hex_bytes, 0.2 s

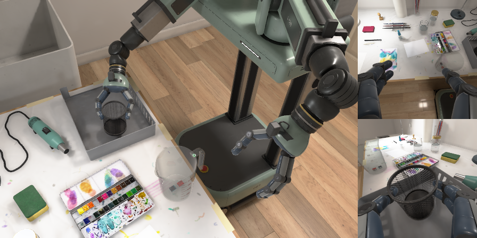R -224 805 747, -3 44 -90, -100 -1 3, 73, tips 0 -49 146, 12 39 147, -12 41 147. L 161 593 385, -59 77 -24, -38 0 93, 101, tips 0 60 146, 12 -59 147, -12 -58 147. Camera 902, 0 74 67, 100 0 0

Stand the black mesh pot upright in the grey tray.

7F78038057F78088198AD800800800800800800800800800800800800800800800311800800800800800800800800800
